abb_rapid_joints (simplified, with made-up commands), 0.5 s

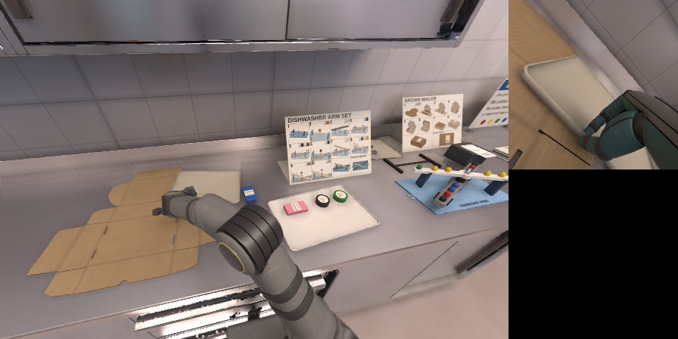R joints -40 35 -2 85 -63 40 92, 569 282 13, 24 -4 -97, 96 -15 25, 0, tips 13 34 103, 14 45 105, 5 37 60. Torso joints 462. Base. Camera 24 142 564, 78 -16 -61, -20 -98 0
MoveAbsJ [-40.2,34.9,-1.7,85.0,-62.8,39.5,91.6], v10, fine, tool0;
g_MoveTo 0.0;
Set_thumb [13.0,33.5,103.3];
Set_index [13.9,44.9,104.5];
Set_middle [5.5,36.9,59.9];
Set_torso [462.1];
Set_base [0.0,0.0,0.0];

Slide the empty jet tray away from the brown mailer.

MoveAbsJ [-37.4,36.1,0.9,80.4,-57.2,42.0,84.9], v40, fine, tool0;
Set_thumb [13.7,41.3,100.7];
Set_index [15.5,37.0,100.9];
Set_middle [5.5,36.9,56.4];
